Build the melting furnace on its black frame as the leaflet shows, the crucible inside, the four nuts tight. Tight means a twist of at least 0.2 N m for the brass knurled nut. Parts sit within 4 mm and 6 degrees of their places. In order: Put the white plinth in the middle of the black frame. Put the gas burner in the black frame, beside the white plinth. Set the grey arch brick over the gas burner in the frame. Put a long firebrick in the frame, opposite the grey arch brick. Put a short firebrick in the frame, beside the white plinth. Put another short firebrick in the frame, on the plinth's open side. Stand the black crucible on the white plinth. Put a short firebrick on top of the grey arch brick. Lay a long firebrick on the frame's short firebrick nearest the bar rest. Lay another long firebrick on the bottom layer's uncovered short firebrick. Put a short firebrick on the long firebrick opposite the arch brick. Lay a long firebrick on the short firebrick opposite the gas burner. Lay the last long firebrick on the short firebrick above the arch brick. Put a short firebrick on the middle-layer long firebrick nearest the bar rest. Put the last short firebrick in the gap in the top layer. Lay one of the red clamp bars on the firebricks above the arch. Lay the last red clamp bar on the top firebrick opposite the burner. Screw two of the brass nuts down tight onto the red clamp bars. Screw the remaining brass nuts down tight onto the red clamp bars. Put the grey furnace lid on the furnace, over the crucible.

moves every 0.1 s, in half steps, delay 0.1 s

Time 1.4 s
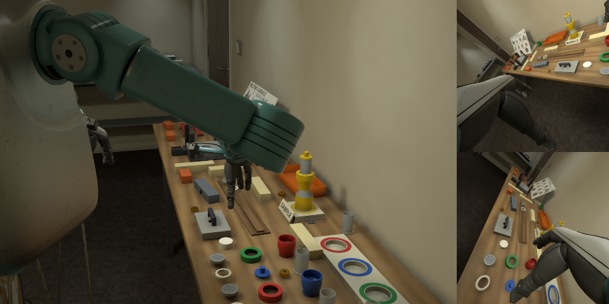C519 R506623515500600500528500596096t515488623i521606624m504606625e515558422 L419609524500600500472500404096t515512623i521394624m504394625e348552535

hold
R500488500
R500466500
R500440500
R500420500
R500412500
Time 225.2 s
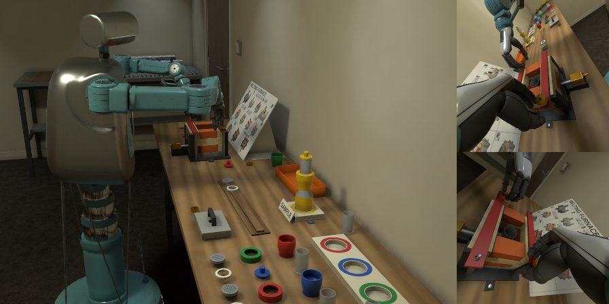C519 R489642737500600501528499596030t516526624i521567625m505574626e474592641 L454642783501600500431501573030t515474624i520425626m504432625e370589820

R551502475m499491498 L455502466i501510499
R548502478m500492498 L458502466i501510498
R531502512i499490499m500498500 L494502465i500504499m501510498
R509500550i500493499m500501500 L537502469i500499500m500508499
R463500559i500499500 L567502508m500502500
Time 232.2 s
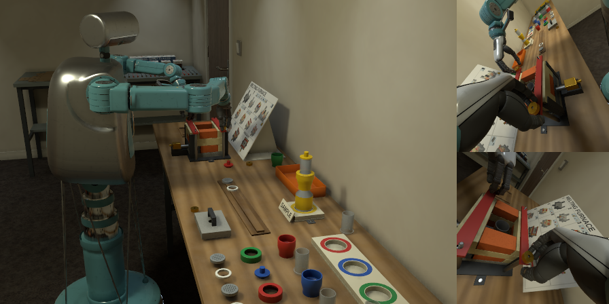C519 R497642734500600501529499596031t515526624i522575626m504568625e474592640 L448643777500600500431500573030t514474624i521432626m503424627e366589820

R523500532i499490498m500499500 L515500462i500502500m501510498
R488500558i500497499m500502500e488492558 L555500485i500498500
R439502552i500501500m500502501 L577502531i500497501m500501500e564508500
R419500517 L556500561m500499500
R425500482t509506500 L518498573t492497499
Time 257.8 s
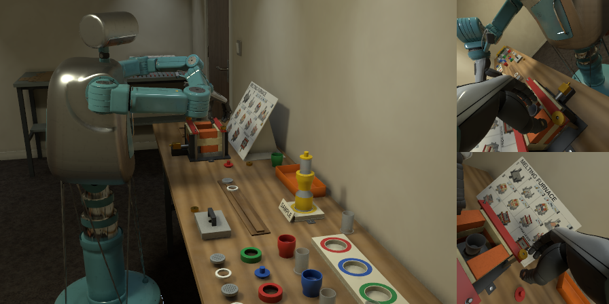C519 R486634728501600501587499550036t515522624i521572625m504572625e473596643 L463634770500600500484500599042t515482625i521425625m504424625e396591817

R437500417e510508429 L568500433500462500500
R439502416 L568500433500462500500
R439502416 L571502434500462497500
R441502419 L571500434500462497500
R446500426 L568500433499462498500
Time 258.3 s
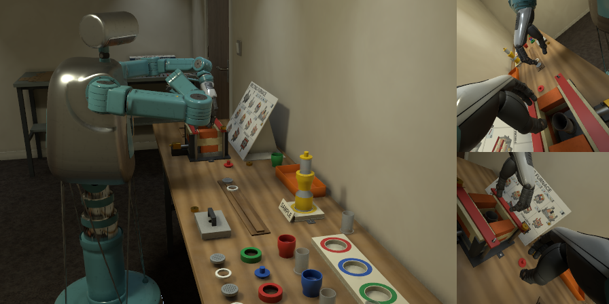C519 R470634707501600501587498550036t515522624i521572625m504572625e474598626 L482634752499600500451500587042t515482625i521425625m504424625e411590810

R455500438 L568500433500462500500e558486461
R466502453 L569502435500462500500e562482455
R478502469e499498478 L569500435502462499500
R489502485 L569504435502462499500
R498498497500500500500 L567512436500464497500
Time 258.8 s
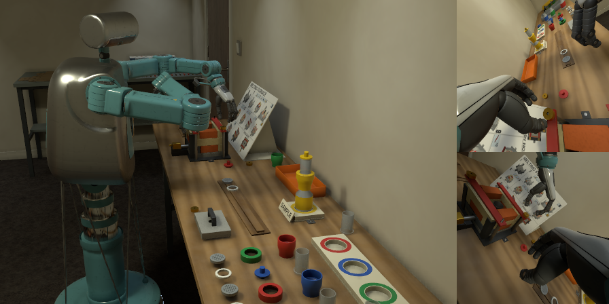C519 R462634696501600501587499550036t515522624i521572625m504572625e474598619 L500634735499600500425499566042t515482625i521425625m504424625e427586797

L561540441499466498500
L557564446500468500500
L554576448502468499500
L551578451500470497500
L546574457500474497500
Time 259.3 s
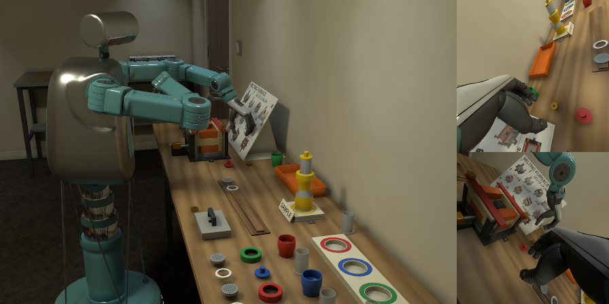C519 R462634696501600501587499550036t515522624i521572625m504572625e474598619 L515649720499600500409499541042t515482625i521425625m504424625e440592780

L539562465502480499500
L527548473502484499500
L517534483500488500500
L510516493
hold
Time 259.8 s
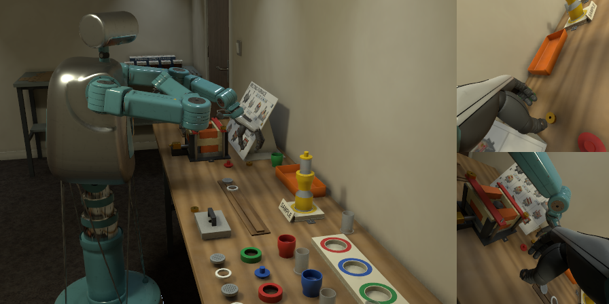C519 R462634696501600501587499550036t515522624i521572625m504572625e474598619 L522660714499600500404499529042t515482625i521425625m504424625e444599768

L500500500
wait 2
L500518503
L498536504
L498552504500500497500e498522497
L500560503e499524491
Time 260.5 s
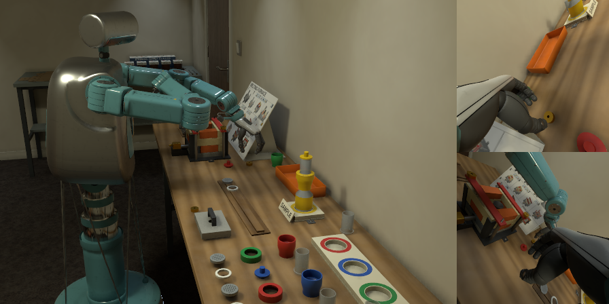C519 R462634696501600501587499550036t515522624i521572625m504572625e474599619 L521665714499600500404499529042t515482625i521425625m504424625e444602767

L500556503
L498546501
L500526500
hold
hold
